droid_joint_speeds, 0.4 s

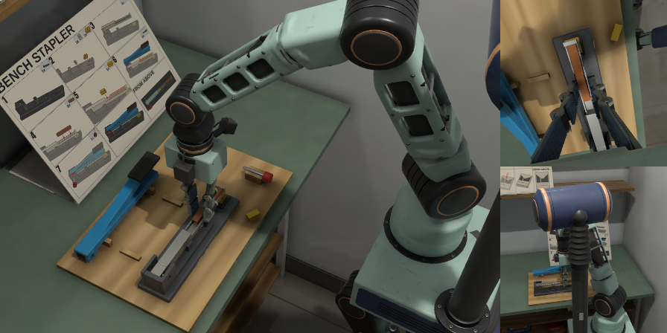R joints -44 21 -29 116 14 46 96, 428 142 929, 1 0 -100, -100 -2 -1, 22. Torso joints 329. Camera -35 766 1909, 33 -58 -74, -87 -49 0

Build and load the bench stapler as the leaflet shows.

[-0.06, -0.12, -0.07, 0.04, -0.07, 0.08, 0.16, 0.80, 0.000]
